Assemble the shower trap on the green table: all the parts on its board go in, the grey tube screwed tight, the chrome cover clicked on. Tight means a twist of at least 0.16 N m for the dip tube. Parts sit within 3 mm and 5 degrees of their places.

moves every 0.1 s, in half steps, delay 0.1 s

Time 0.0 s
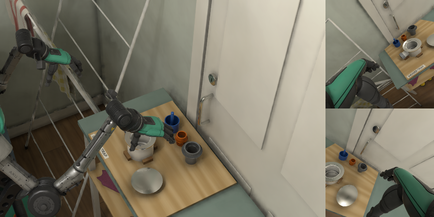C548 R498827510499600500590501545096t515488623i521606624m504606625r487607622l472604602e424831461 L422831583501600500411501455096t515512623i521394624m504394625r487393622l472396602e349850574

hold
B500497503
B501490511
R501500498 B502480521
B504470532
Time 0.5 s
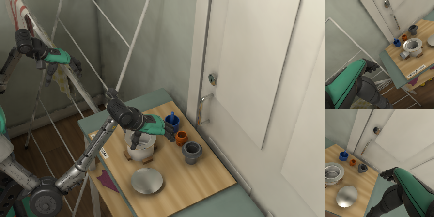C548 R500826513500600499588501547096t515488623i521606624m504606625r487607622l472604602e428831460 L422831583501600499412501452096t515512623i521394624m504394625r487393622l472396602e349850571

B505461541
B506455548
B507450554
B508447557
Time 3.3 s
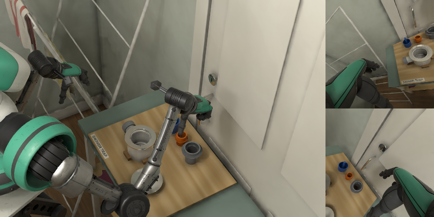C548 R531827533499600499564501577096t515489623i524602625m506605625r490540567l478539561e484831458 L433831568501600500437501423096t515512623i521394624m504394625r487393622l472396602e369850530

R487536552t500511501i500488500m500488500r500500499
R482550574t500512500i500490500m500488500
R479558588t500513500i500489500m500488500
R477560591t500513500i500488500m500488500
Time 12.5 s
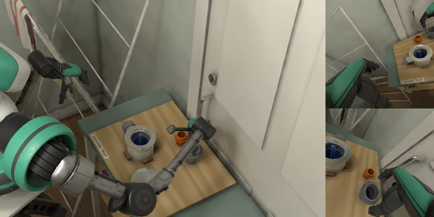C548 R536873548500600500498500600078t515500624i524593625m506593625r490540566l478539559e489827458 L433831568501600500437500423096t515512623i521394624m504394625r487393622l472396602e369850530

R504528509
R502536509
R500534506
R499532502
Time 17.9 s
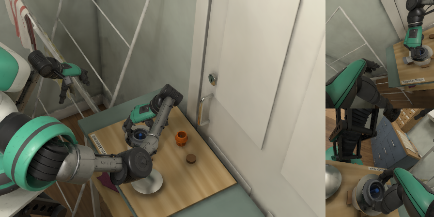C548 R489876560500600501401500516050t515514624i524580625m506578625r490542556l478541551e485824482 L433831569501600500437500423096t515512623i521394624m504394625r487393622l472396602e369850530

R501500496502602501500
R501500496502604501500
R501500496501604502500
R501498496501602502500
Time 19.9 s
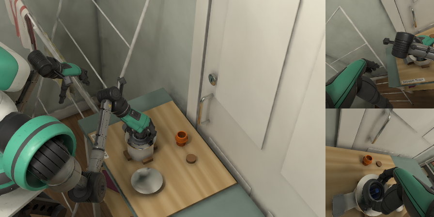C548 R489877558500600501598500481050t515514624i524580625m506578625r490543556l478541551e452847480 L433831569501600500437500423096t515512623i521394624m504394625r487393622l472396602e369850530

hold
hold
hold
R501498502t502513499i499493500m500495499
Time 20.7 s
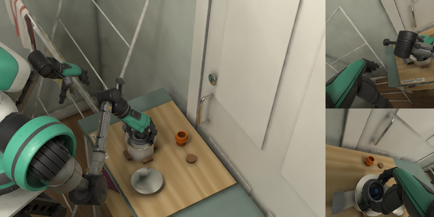C548 R489876558500600501599500485054t516511624i524581625m506580625r490543556l478541551e453847479 L433831569501600500437500423096t515512623i521394624m504394625r487393622l472396602e369850530

R500496500t500498500i500503500m500503500
R500498500t500493500i500507500m500508500r500499502l500499502
Rt500491500i500508500m500510500r500498506l500498505
Rt500494500r500499505l500499504
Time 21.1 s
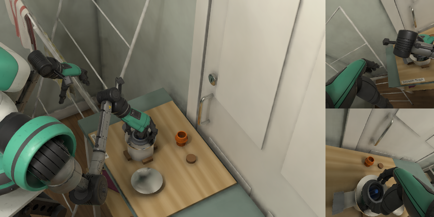C548 R489875558500600501599500485068t516505624i524588626m506587625r490542558l478540553e453847479 L433831568501600500437501423096t515512623i521394624m504394625r487393622l472396602e369850530

Rr500499503
Rr500500502l500500502
R499500498r500500502
Rr500500502
Rr500500502l501500502
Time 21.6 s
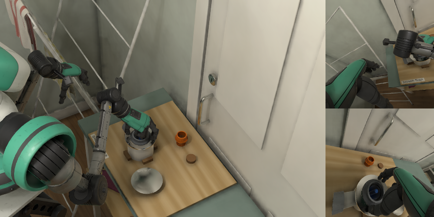C548 R489876558500600501599500485073t516502624i524590625m506591625r490541564l478540558e453847479 L433831568501600500437500423096t515512623i521394624m504394625r487393622l472396602e369850530

R500500500r500500502
Rr500500502
R500500500500478500500l500500501
R502498501500438500500r500499501
R500496500500406500500t499500500e556498416
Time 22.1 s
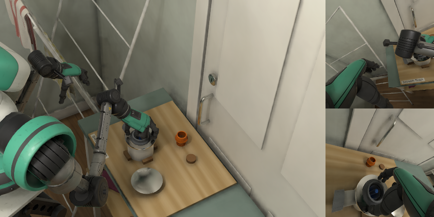C548 R489876558500600500600500504073t516502624i524591625m506591625r490541565l479540559e455848474 L433831569501600500437500423096t515512623i521394624m504394625r487393622l472396602e369850530

R500494500500396500500
R500494500500394500500
R500498500502394501500
R499498502502394501500
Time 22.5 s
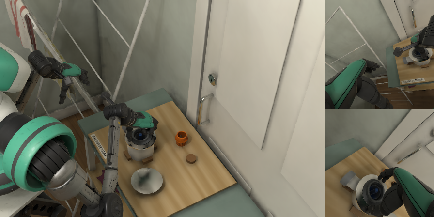C548 R489875558500600499570501571073t515502624i524591625m506591625r490540566l478540559e468844457 L433831568501600500437500423096t515512623i521394624m504394625r487393622l472396602e369850530

R499498502502394501500
R502498501502396501500
R504500501502396501500
R504498501502396501500
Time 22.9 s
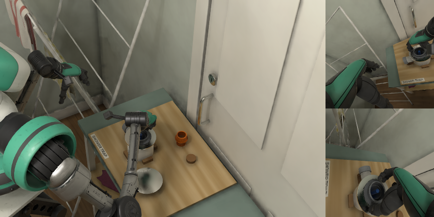C548 R489875559500600499502501600073t515502624i524591625m506591625r490540566l478540559e481834452 L433831568501600500437501423096t515512623i521394624m504394625r487393622l472396602e369850530

R503500503502394501500
R503500503499394502500
R501500504499394502500
R501500504501394502500
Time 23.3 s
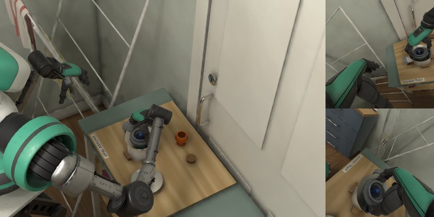C548 R489876559501600499433501574073t515502624i524591625m506591625r490540566l478540559e487828463 L433831568501600500437501423096t515512623i521394624m504394625r487393622l472396602e369850530

R499502504502394501500
R499502504500394500500
R499502502498394499500
R499498502498418499500
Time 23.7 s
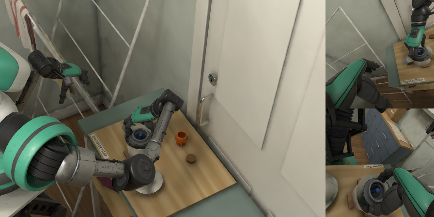C548 R489877559500600501400500507073t515502624i524591625m506591625r490540566l478540559e487821484 L433831568501600500437501423096t515512623i521394624m504394625r487393622l472396602e369850530

R499496502498458499500
hold
R501500498
R501500498500500500500
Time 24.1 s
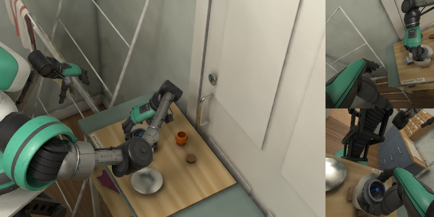C548 R489876560500600500401500489073t515502624i524591625m506591625r490540566l478540559e485819490 L433831568501600500437501423096t515512623i521394624m504394625r487393622l472396602e369850530

hold
hold
Rt500506500i499495500m500494500
Rt500511500i499489500m500489500
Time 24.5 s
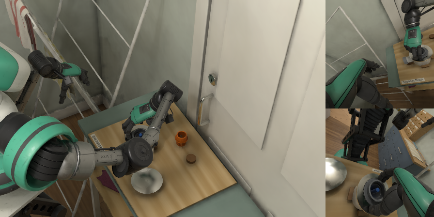C548 R489876560500600500401500489071t515503624i524590625m506590625r490540566l478540559e485819490 L433831569501600500437500423096t515512623i521394624m504394625r487393622l472396602e369850530

Rt500512500i500488500m500488500
Rt500511500i500489500m500489500
R500500500t501500500i500499500m500500499
Rt501507500i499497500m500497499r500500498l500500499
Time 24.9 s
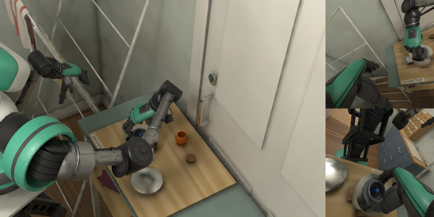C548 R489876560500600500401500489054t515512625i524581626m506580626r490540566l478540559e485819490 L432831568501600500437501423096t515512623i521394624m504394625r487393622l472396602e369850530

Rt501516498i499493499m500494498r500500497l501500497
Rt501520497i499490499m500491498
R500500500500522500500t501521496i499486498m500488497r500500497
R498500499500562500500m500487497r500500497l500500498e517524436
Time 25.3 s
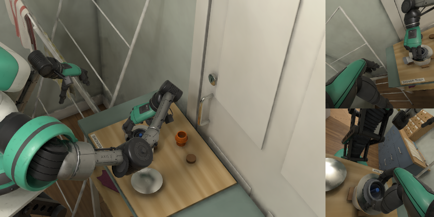C548 R489877560500600500400500494051t515515624i524582625m506580625r490540563l479540556e486819489 L433831569501600500437500423096t515512623i521394624m504394625r487393622l472396602e369850530

R499500498500594500500l500500498
R501500496502604501500t502521496m500489498r500500497l500501498
R501500498502606501500
R499500498502606501500t503522496r500501497l500501498
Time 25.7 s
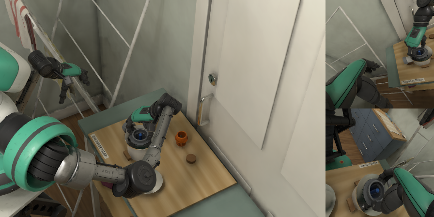C548 R489877559501600500420501560051t514514624i524580625m506579625r490540559l479540554e488826468 L433831568501600500437500423096t515512623i521394624m504394625r487393622l472396602e370850530

R496500499501606502500
R496500499501604502500
R496500499502604501500r499501499l500501498
R494500498502604501500
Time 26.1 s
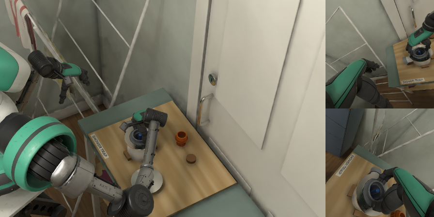C548 R489877559500600499483501599051t513514624i524580625m506579625r490541557l478541552e486830453 L433831568501600500437500423096t515512623i521394624m504394625r487393622l472396602e370850530

R494500500502606501500
R494500500500606500500t505522496r500501499
R494500500500606500500
R495500503500606500500
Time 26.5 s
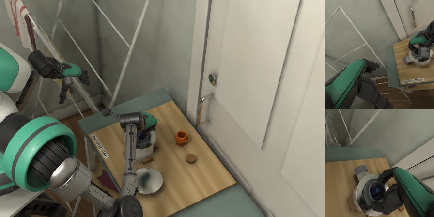C548 R489877559499600500555500584050t513514624i524580625m506579625r490542556l478542551e476839453 L433831568501600500437500423096t515512623i521394624m504394625r487393622l472396602e370850530

R495502503500606500500
R495502503498606499500
R495502503498606499500
R495500503498606499500
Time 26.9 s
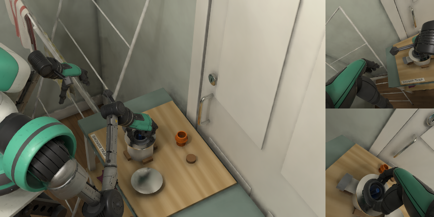C548 R489877558499600501597501523050t513514624i524580625m506579625r490542556l478542551e462847468 L433831568501600500437501423096t515512623i521394624m504394625r487393622l472396602e370850530

R495500503498584499500
R495500503498542499500
R497500503498512499500
Rt506522496r500501500
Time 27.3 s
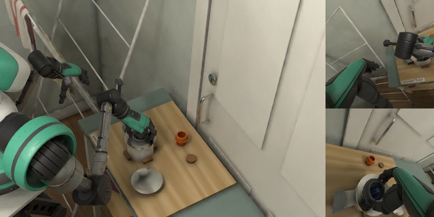C548 R489877558500600500599500485050t514514624i524580625m506579625r490542556l478542551e456847478 L433831568501600500437501423096t515512623i521394624m504394625r487393622l472396602e370850530

R497500503
hold
Rt502511499i499494500m500495499
R497498503t499500500i500499500m500499500r500499500
R497496503t499499500i500501500m500501500
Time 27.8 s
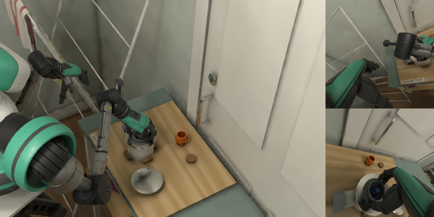C548 R489877558500600500599500485053t514513624i524582625m506580625r490542556l478542551e456847479 L433831568501600500437501423096t515512623i521394624m504394625r487393622l472396602e370850530

R497494503t500498500i500501500m500501500
R497494503500476500500t500498500i500502500m500502500
R499496502500438500500t500497500i500502500m500502500e538500442
R500498500500408500500t500492500i500508500m501508500r500500503l500499503
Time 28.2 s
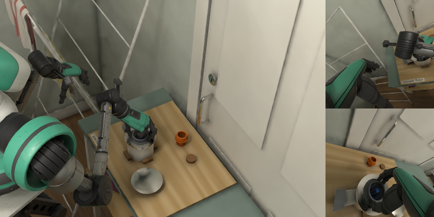C548 R488876559500600500600500505057t514511624i524584625m505583625r490542556l478542551e459847474 L433831569501600500437500423096t515512623i521394624m504394625r487393622l472396602e370850530

R501498498500396500500t501492500m501510500r500499504
R501500498500394500500i500505500m501507500r500497505l501498506
R500500500500394500500r500499506l500499504e568464424
R500498500500394500500l500500503
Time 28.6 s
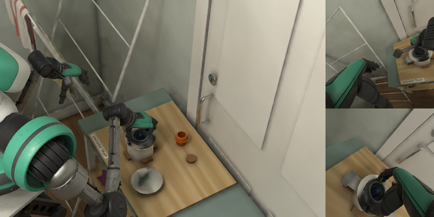C548 R488876559500600499570501572073t515503624i524591625m507591625r490540562l478540556e471842457 L433831568501600500437500423096t515512623i521394624m504394625r487393622l472396602e370850530

R502498501502394501500r500501503l500500502
R504498501502396501500r500500502
R506498500502396501500
R504498501501396502500l500500501
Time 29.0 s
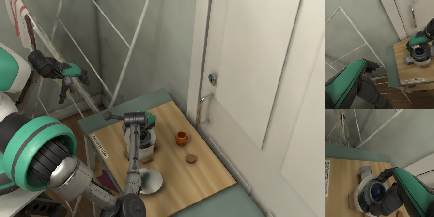C548 R488876559501600499501501600073t515503624i524591625m507591625r490540565l478540558e484832452 L433831568501600500437501423096t515512623i521394624m504394625r487393622l472396602e370850530

R506498502499396502500
R505500504499396502500
R503500503499394502500l501499501
R499500502499394502500
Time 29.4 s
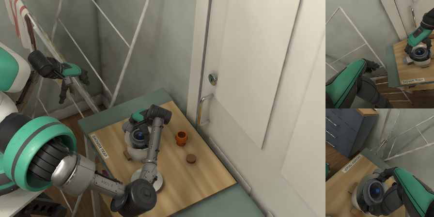C548 R489876559501600499433501574073t515503624i524591625m507591625r490540566l478540559e489826463 L433831568501600500437501423096t515512623i521394624m504394625r487393622l472396602e370850530

R499500502500394500500
R501502502500394500500
R501502502498394499500
R499498502498418499500
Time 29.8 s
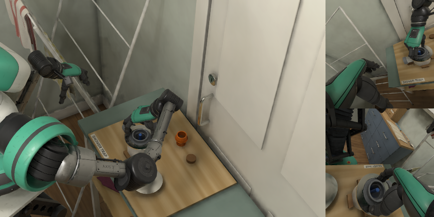C548 R489877560500600501400500508073t515503624i524591625m507591625r490540566l479539560e488820484 L433831568501600500437501423096t515512623i521394624m504394625r487393622l472396602e370850530

R500498500498458499500
hold
R501500498498498499500
hold
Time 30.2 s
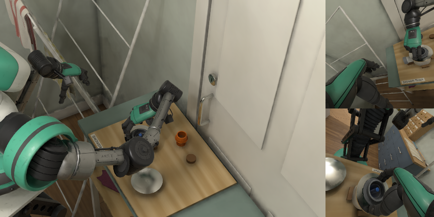C548 R489877560500600500401500489073t515503624i524591625m507591625r490540566l479539560e486818490 L433831568501600500437501423096t515512623i521394624m504394625r487393622l472396602e370850530

hold
Rt500507500i500495500m500494500
Rt500512500i500489500m500489500
Rt500513500i500488500m500488500
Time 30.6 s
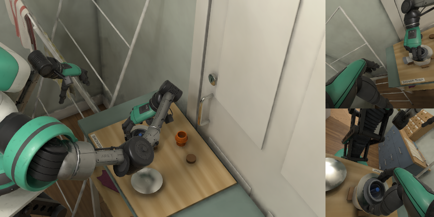C548 R489877560500600500401500489062t515509624i524586626m507586625r490540566l479539560e486818490 L433831569501600500437500423096t515512623i521394624m504394625r487393622l472396602e370850530

Rt500511500i500488500m500488500
Rt500503500i499499500m499500500
Rt501511499i499496500m500498499r500500498l500500498
Rt501520497i498493499m500494498r500500497
Ri499491499l501500497
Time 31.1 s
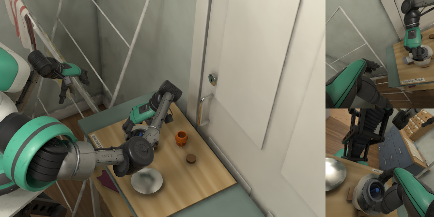C548 R489877560500600500401500489053t515514624i524583626m506581625r490540565l479539559e486818490 L433831568501600500437501423096t515512623i521394624m504394625r487393622l472396602e370850530

R500500500500524500500t502522496i499487498m500489497r500500497l501501497
R498500499500566500500i499486498m500488497r500500497
R499500498502600501500r500500497l500500498
R499500496502610501500i498488499m499490498r500500497l500500498
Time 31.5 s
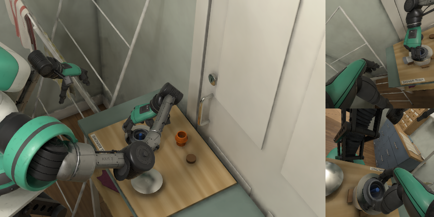C548 R489877560501600499402501519051t515514624i525581625m507580625r490540561l479540555e488823478 L433831569501600500437500423096t515512623i521394624m504394625r487393622l472396602e370850530

R497498495502612501500
R497498497501612502500r500501497l500501498
R496500499501612502500
R496500499502610501500
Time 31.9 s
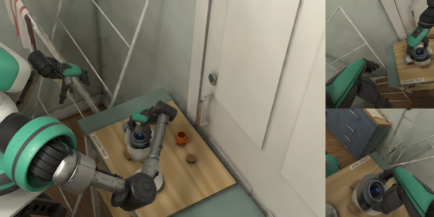C548 R489877559500600499446501584052t514514624i524581625m506580625r491540558l479540553e488828458 L433831568501600500437500423096t515512623i521394624m504394625r487393622l472396602e370850530

R494498498502610501500t503523496r499501499l500501499
R494500500502610501500
R496498501502588499500
R496498501502546499500r500501499l500501499
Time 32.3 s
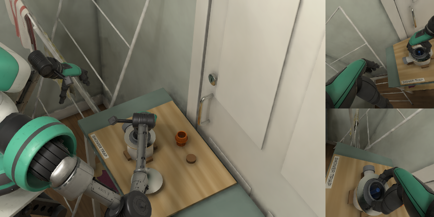C548 R489877558499600500526500597051t514514624i524581625m506580625r490541557l478541552e482833451 L433831568501600500437500423096t515512623i521394624m504394625r487393622l472396602e370850530

hold
R499500504
hold
R499500502500510500500
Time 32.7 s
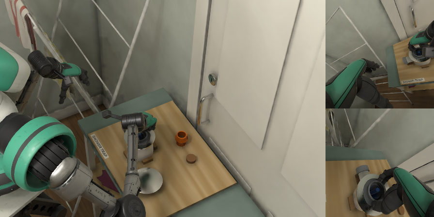C548 R489877559500600500532500595051t514514624i524581625m506580625r490542556l478542551e481834451 L433831568501600500437501423096t515512623i521394624m504394625r487393622l472396602e370850530

R498500501500528500500
R498500501500542500500
R498500501500548500500
R498500501498550499500
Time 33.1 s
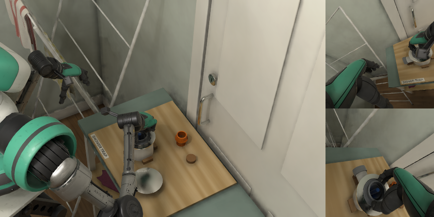C548 R489877558499600500555500583051t514514624i524581625m506580625r490542556l478542551e477838453 L433831568501600500437500423096t515512623i521394624m504394625r487393622l472396602e370850530

R497500503499548498500
R498500501499548498500
R498500501500548500500
R498500501500550500500t505523496r500501500
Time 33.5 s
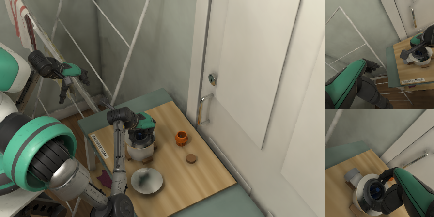C548 R489877558500600501580500560051t513514624i524581625m506580625r490542556l478542551e470843459 L433831568501600500437500423096t515512623i521394624m504394625r487393622l472396602e370850530

R499500502498550499500
R498500501498542499500
R498500499498530499500
R498500499498520499500t508523496
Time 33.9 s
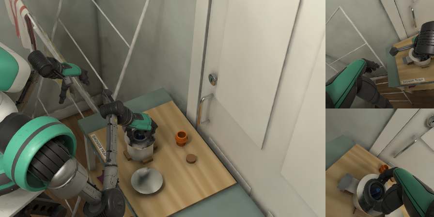C548 R488877559500600500593500536052t512514624i524581625m506581625r490543556l478542551e465845466 L433831569501600500437500423096t515512623i521394624m504394625r487393622l472396602e370850530

R500500500500500500500
hold
hold
hold
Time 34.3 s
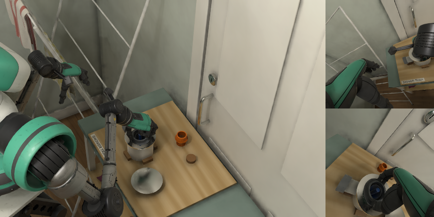C548 R489877558499600500594500535052t514514624i524581625m506581625r490543556l478542551e465845465 L433831568501600500437501423096t515512623i521394624m504394625r487393622l472396602e370850530

hold
R498494501t507521497i498489499m500491499
R500490500t503509499i499495499m500496499
R500476500500504500500t500499500i500501500m500500499
R506462502500512500500m500501500
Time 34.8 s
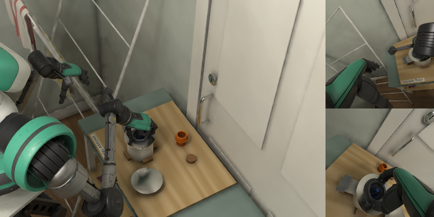C548 R489875558499600500594501534054t514513624i524582625m506581625r490543556l478542551e465845466 L433831569501600500437500423096t515512623i521394624m504394625r487393622l472396602e370850530

R528458510500530500500t500499500i500502500m500502500
R555470518500544500500t500495500i500504500m500505501r500499502l500499501
R578488527500550500500t501491500i500508500m500508500r500500504l501498505
R589504530498548499500i500505500m500506500r500499504l500499503
